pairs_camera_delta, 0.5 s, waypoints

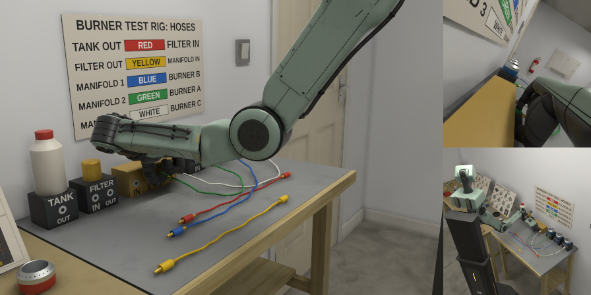R -144 85 1100, 13 80 59, 67 -51 54, 0, tips 21 42 127, 25 68 130, 8 54 76, -13 51 68. Base. Camera 383, -2 -97 -25

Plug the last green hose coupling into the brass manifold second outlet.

position x=-13 y=-3 z=+8 rotation rx=-0.1 ry=-0.4 rz=+0.0 thumb thumb_x=+5 thumb_y=+23 thumb_z=-13 index index_x=+5 index_y=-23 index_z=-15 middle middle_x=+0 middle_y=+0 middle_z=+0 ring ring_x=+0 ring_y=+0 ring_z=+0 | base forward=+0 left=+0 turn_left=+0.0
